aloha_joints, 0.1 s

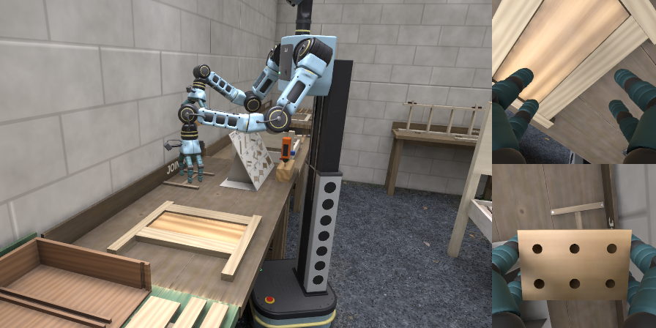R joints 23 13 -11 103 33 -108 55, 507 -159 1105, 18 29 -94, 84 -54 0, 83, tips 19 -49 131, 19 50 131, -19 50 131, -19 -49 131. L joints 27 14 -11 74 14 -100 115, 517 288 973, -2 6 -100, 32 -95 -7, 79, tips 19 47 131, 19 -48 131, -19 -47 131, -19 47 131. Torso joints 916. Base. Camera 503 1396 1376, -16 -94 -31, -99 15 4
[0.464, 0.250, -0.195, 1.291, 0.247, -1.739, 2.001, 0.70, 0.019, 0.047, 0.131, 0.019, -0.048, 0.131, -0.019, -0.047, 0.131, -0.019, 0.047, 0.131, 0.410, 0.221, -0.197, 1.806, 0.573, -1.877, 0.960, 0.74, 0.019, -0.049, 0.131, 0.019, 0.050, 0.131, -0.019, 0.050, 0.131, -0.019, -0.049, 0.131, 0.916, 0.000, 0.000, 0.000]

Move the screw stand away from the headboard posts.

[0.463, 0.251, -0.195, 1.292, 0.248, -1.739, 2.001, 0.70, 0.019, 0.048, 0.131, 0.019, -0.048, 0.131, -0.019, -0.047, 0.131, -0.019, 0.048, 0.131, 0.275, 0.345, -0.115, 1.812, 0.699, -1.817, 0.705, 0.60, 0.019, -0.007, 0.123, 0.019, -0.011, 0.113, -0.019, -0.011, 0.112, -0.019, 0.010, 0.114, 0.916, 0.000, 0.000, 0.000]
